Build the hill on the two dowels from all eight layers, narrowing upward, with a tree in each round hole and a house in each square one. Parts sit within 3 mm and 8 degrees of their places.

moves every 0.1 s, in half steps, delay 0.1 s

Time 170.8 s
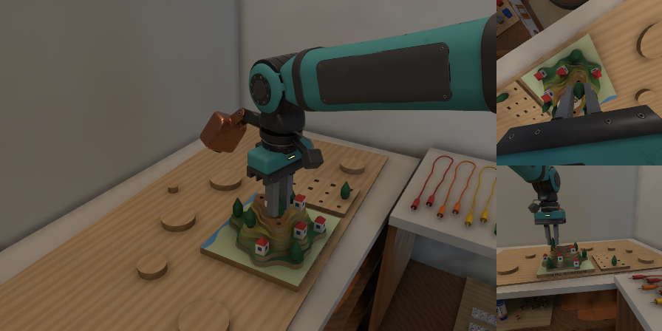C529 R512607401500600500427500432020

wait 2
R501504499
R503508500
R503512500
R501510499
R501510499
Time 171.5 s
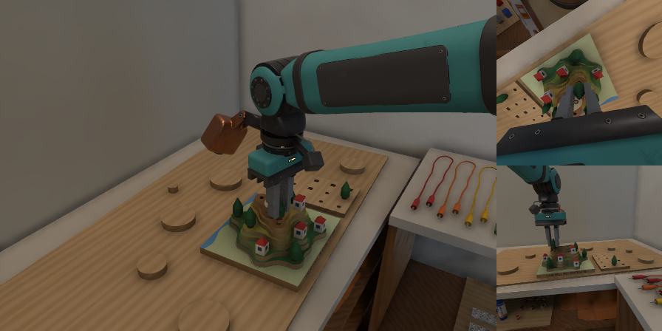C529 R512609401500600500427500432020

R501510499
R500508500
R500506500
hold
hold
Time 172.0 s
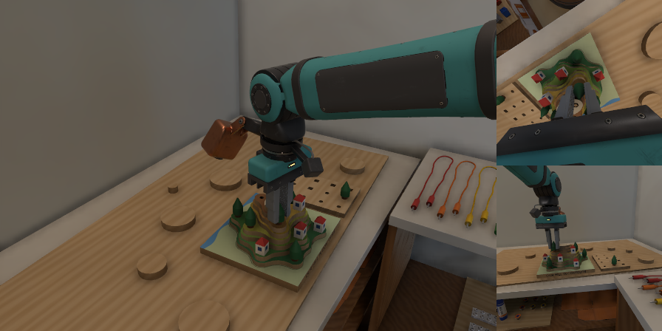C529 R512611401500600500427500432020

R501498499501500501500
hold
hold
R501498499500500500510
hold
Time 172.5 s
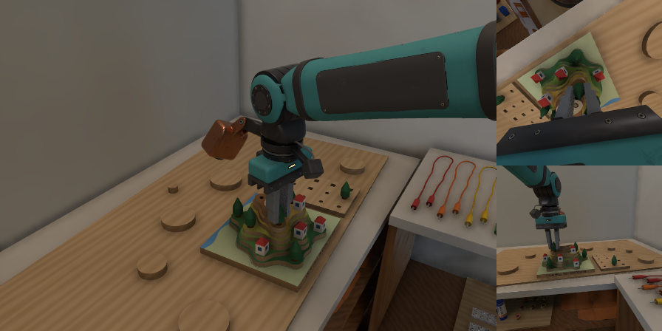C529 R512611401500600500427500432020

hold
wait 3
R501486499
R501472499
R509444505
R516426515
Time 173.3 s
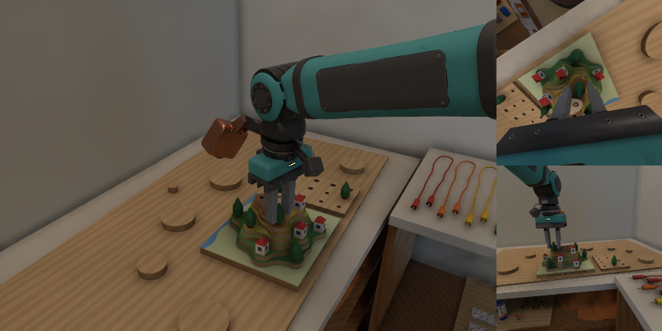C529 R512609401500600500427500432030

R534420534500498500500
R551432554
R573468577
R590504594500498500500
R601540605
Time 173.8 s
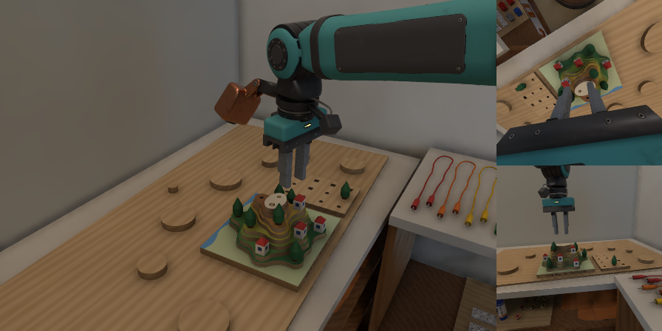C529 R522596412499600500428500431030

R606558610
R605572610501498499500
R602576607
R590572594501496499500
R576562577
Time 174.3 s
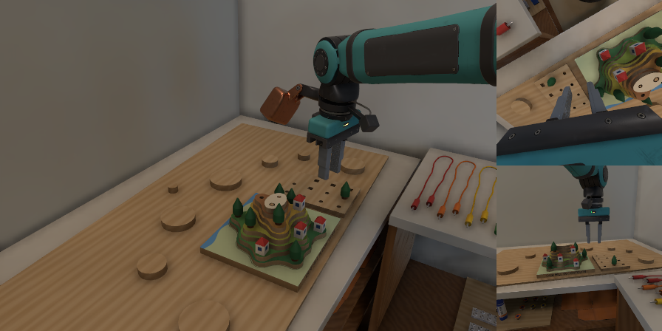C529 R544610436499600500429499430030

R551546553
R532530535
R516514516
hold
hold
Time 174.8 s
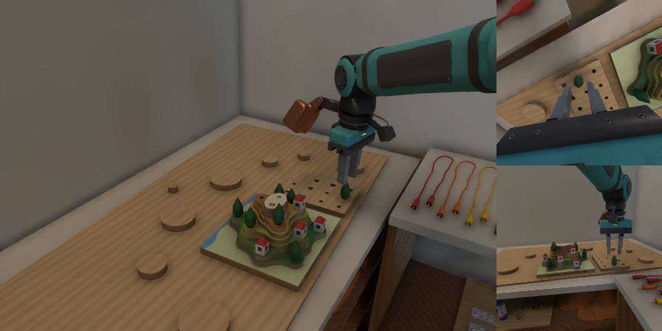C529 R554618446499600500429500429030

hold
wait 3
R497496497
hold
hold
hold
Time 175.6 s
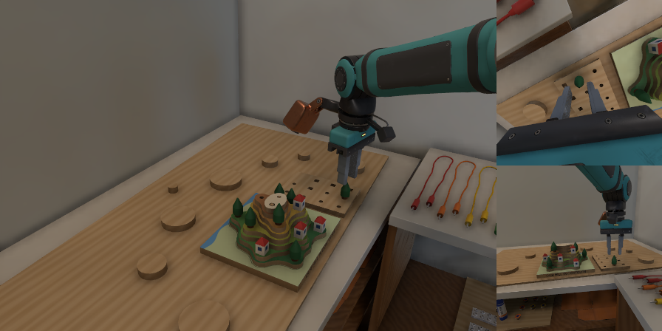C529 R553618446500600500429500429030

R500506497
R500516497
R500528497
R500534497
R500532497
R500526497
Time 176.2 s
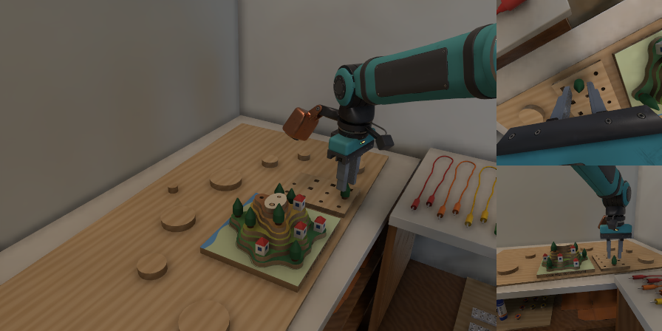C529 R553624445500600500429500429030

R500516500
R500512497
hold
hold
hold
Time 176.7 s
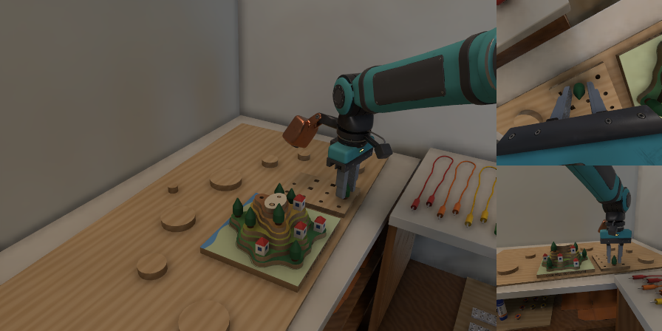C529 R553627445500600500429500429030

R499498499500500500496
hold
R500498500500500500496
R501496499
R500496497500500500496
hold
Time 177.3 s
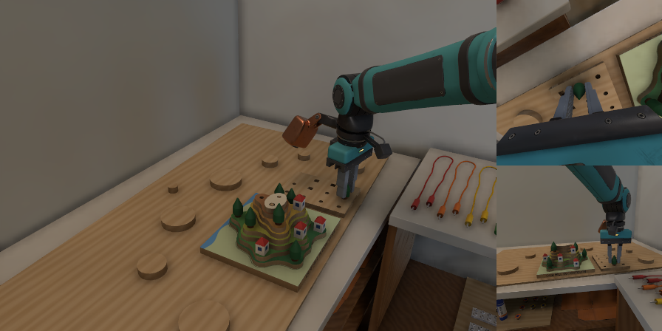C529 R553627446500600500429500429020

R500498497500500500496
hold
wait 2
R499488499
R499478499
R497456497
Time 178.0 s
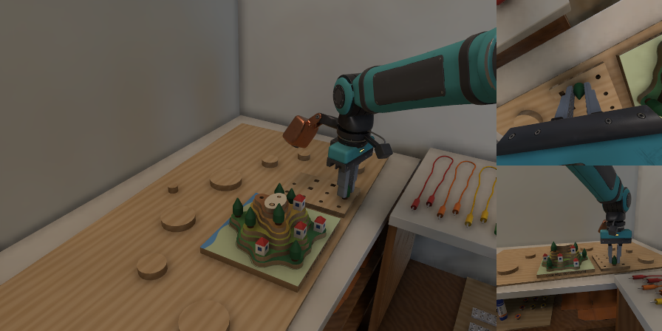C529 R553627446500600500429500429020

R493436493
R476410484
R456394473
R428392459
R407400446
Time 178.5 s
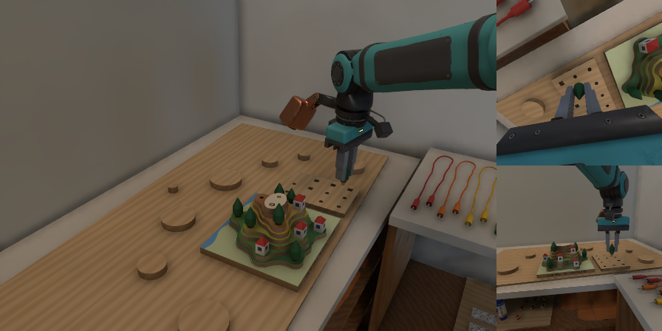C529 R550613444500600500429500429020

R384422435
R370444426
R364480423
R369506425
R386528433
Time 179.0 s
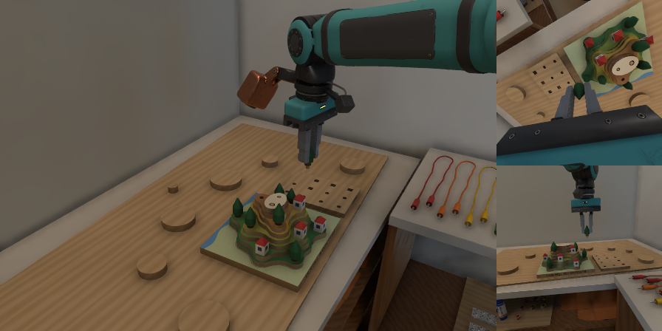C529 R522597429500600500429500429020

R404536443
R434534459
R456524473
R480512486
R492504494
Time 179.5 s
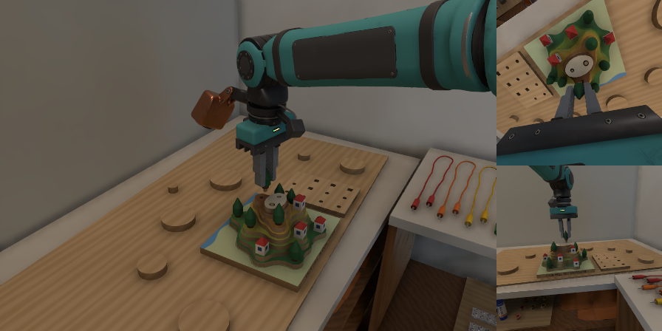C529 R505604419500600500429500429020

hold
hold
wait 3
R503498500
hold
R504498499
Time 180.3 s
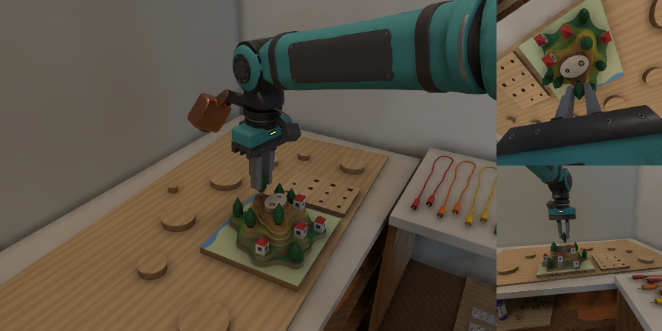C529 R505604419500600500429500429020

hold
hold
hold
R500502500
R500508500
R500512500
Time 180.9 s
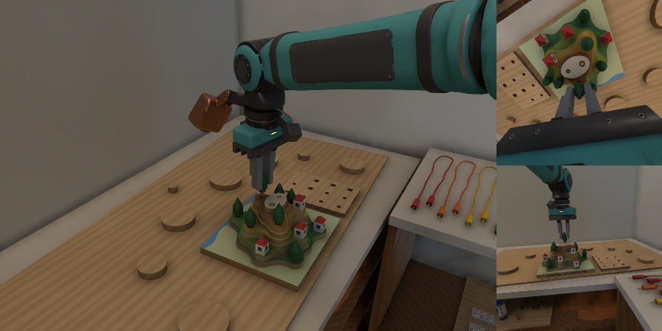C529 R505605419500600500429500429020

R501512499
R501510499
R501510499
R501508499
R501506499
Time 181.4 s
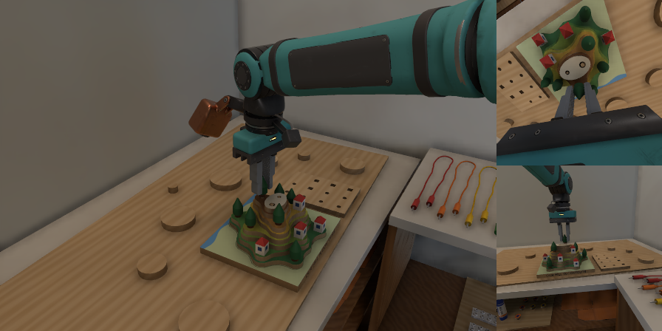C529 R505608419500600500429500429020

hold
hold
hold
R501498499501500499510
hold
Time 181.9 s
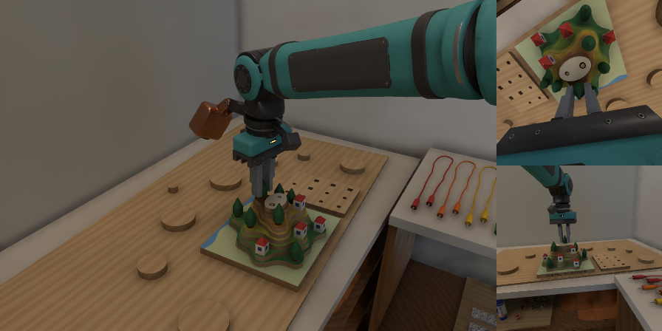C529 R505609419500600500429500429020

hold
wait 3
R501488499
R501474499
R508448494
R517428489
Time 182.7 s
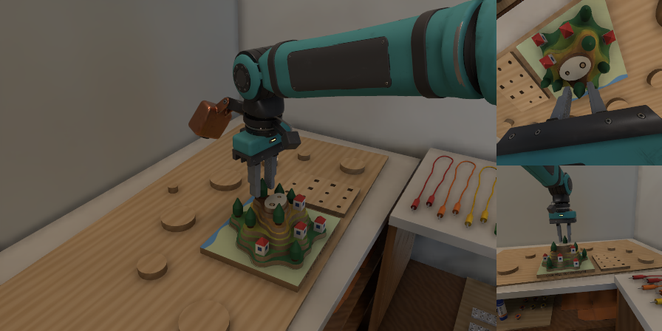C529 R505607419500600500429501429030

R537416477
R557420466
R581440454
R593462447500500500540
R594482447500500500540
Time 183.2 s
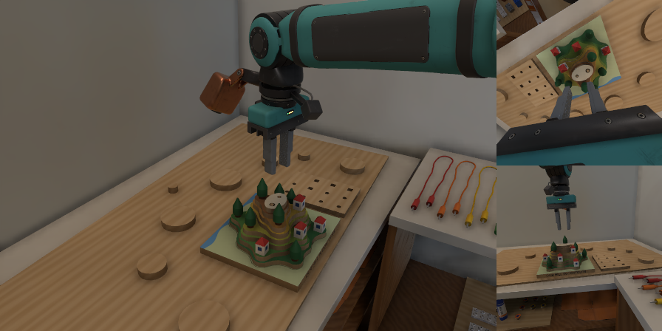C529 R516591413500600501429501429030

R582494452500500500540
R560504466500500500527
R540510478
R520508489499500499500
hold
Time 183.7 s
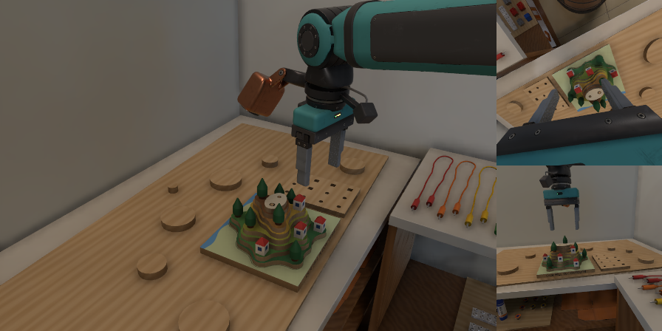C529 R530591405500600501429500429080

R503498497
hold
hold
hold
hold
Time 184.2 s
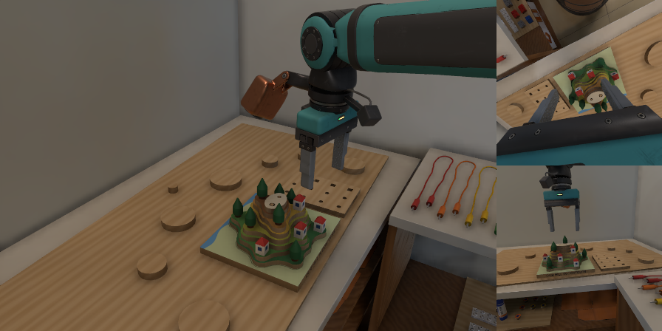C529 R531592404500600500429500429080

hold
hold
hold
hold
hold
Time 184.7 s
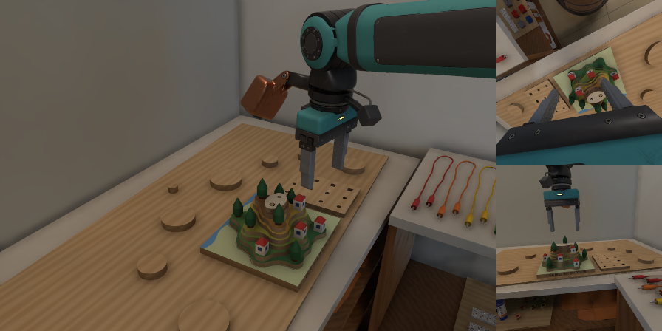C529 R531592404500600500429500429080

done
